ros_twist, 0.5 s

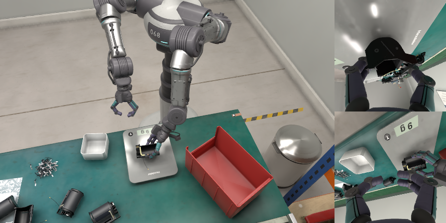R 428 59 902, 36 22 -91, -42 91 6, 20, tips 0 -16 84, 8 15 85, -8 15 85. L 455 178 822, 56 -27 -78, 73 62 31, 51, tips 0 32 96, 8 -31 97, -8 -30 97. Camera 809 466 1613, -52 -33 -79, -53 85 0

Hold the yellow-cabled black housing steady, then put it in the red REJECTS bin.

right_twist: {linear: {x: 0.014, y: 0.009, z: -0.028}, angular: {x: 0.00, y: 0.00, z: 0.00}}
right_gripper: {position: 0.020}
right_thumb: {thumb_x: 0.000, thumb_y: 0.000, thumb_z: 0.000}
right_index: {index_x: 0.000, index_y: 0.000, index_z: 0.000}
right_middle: {middle_x: 0.000, middle_y: 0.000, middle_z: 0.000}
left_twist: {linear: {x: 0.004, y: -0.044, z: 0.050}, angular: {x: 0.38, y: -0.28, z: -0.48}}
left_gripper: {position: 0.036}
left_thumb: {thumb_x: 0.000, thumb_y: 0.000, thumb_z: 0.000}
left_index: {index_x: 0.000, index_y: 0.000, index_z: 0.000}
left_middle: {middle_x: 0.000, middle_y: 0.000, middle_z: 0.000}
